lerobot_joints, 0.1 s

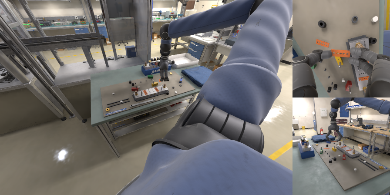R joints 3 113 -16 112 -70 16 -25, 507 -722 91, 0 -1 -100, -71 70 -1, 46, tips 0 -37 161, 15 32 161, -15 32 161. Torso joints 596. Base. Head -48 44. Camera 107 -70 586, 48 -53 -70, -74 -67 0
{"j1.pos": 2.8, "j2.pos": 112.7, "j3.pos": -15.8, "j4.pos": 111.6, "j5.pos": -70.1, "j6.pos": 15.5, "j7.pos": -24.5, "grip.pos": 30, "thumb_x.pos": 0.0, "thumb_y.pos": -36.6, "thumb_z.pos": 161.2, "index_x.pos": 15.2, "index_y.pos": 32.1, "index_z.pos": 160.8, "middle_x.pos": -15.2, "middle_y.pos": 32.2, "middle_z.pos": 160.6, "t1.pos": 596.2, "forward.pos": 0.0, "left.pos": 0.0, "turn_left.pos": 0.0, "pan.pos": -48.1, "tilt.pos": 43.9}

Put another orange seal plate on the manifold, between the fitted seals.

{"j1.pos": 0.6, "j2.pos": 113.2, "j3.pos": -10.7, "j4.pos": 117.1, "j5.pos": -70.4, "j6.pos": 15.8, "j7.pos": -24.1, "grip.pos": 21, "thumb_x.pos": 0.0, "thumb_y.pos": -33.8, "thumb_z.pos": 160.6, "index_x.pos": 15.2, "index_y.pos": 29.6, "index_z.pos": 159.7, "middle_x.pos": -15.2, "middle_y.pos": 29.6, "middle_z.pos": 159.4, "t1.pos": 596.2, "forward.pos": -0.1, "left.pos": 0.0, "turn_left.pos": 0.0, "pan.pos": -48.0, "tilt.pos": 43.9}
